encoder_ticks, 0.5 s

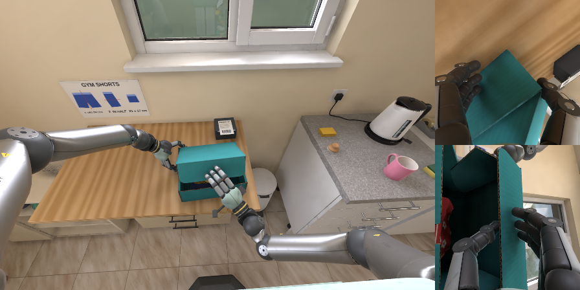R joints 27 31 -97 85 66 18 32, 505 -9 180, 73 59 34, -42 -1 91, 20, tips 0 -19 145, 23 16 146, 0 19 146, -23 24 147. L joints 81 28 -125 61 -19 24 -76, 685 152 64, 22 -51 -83, 76 -44 47, 91, tips 0 58 145, 23 -50 147, 0 -50 147, -23 -54 146. Torso joints 884. Base. Camera 133 -4 769, 66 -4 -75, -6 -100 0
2352,2398,940,3013,2800,2258,2411,20,0,-19,145,23,16,146,0,19,146,-23,24,147,2968,2371,628,2744,1837,2319,1180,91,0,58,145,23,-50,147,0,-50,147,-23,-54,146,884,0,0,2048

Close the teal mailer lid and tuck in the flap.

2356,2409,939,3046,2783,2219,2400,34,0,-27,145,23,26,146,0,26,146,-23,23,145,2969,2371,624,2754,1838,2313,1173,75,0,51,146,23,-49,147,0,-50,147,-23,-52,147,884,0,0,2048
